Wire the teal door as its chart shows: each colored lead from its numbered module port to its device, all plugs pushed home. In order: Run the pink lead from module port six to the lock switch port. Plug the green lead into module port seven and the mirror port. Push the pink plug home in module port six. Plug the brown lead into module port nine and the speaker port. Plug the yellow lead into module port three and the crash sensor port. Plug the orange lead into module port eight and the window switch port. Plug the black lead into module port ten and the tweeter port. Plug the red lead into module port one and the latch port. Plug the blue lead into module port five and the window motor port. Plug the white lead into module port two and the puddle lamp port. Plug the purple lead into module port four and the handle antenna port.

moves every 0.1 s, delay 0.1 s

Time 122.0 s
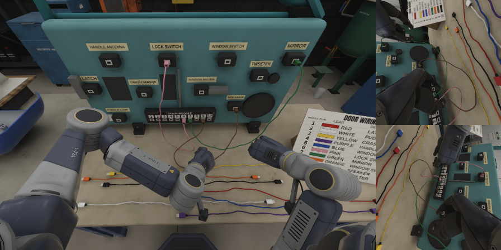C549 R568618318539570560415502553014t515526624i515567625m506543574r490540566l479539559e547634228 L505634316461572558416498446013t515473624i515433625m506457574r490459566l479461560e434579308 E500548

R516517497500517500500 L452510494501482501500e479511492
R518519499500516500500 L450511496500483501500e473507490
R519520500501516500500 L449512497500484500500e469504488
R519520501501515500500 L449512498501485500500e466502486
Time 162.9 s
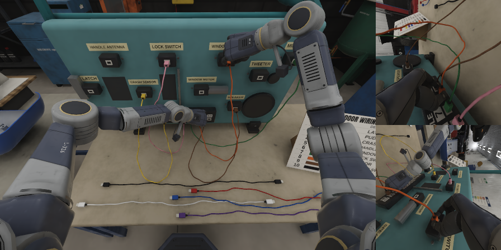C549 R539565380499570571400503495003t516534624i516559625m507545562r490543556l478542551e591578300 L512644380496573568402485511000t527460621i515438626m507455563r490457556l478458551e431570309 E500548

hold
R499499500
R499499502
R499499502
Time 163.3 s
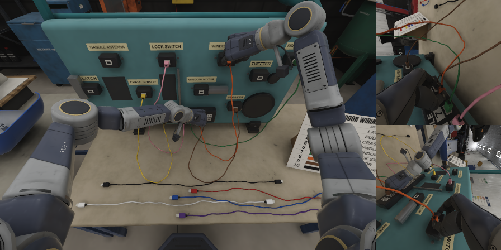C549 R539565381498570571400503495003t516534624i516559625m507545562r490543556l478542551e591578300 L512644381496573568402485511000t527460621i515438626m507455563r490457556l478458551e431570310 E500548

hold
L492501509
hold
hold
L493501507
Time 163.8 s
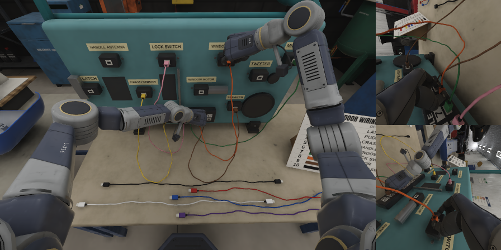C549 R539565381498570571400503494003t516534624i516559625m507545562r490543556l478542551e591578301 L512644381496573568402485511000t527460621i515438626m507455563r490457556l478458551e431570310 E500548

Rt504529487 L494500505
R499500501 L496500503
Rt502523491i504477490 L498500500500500500500t497484494i505526490
Rt500508498i501492498 L498500500t498494498i501509497
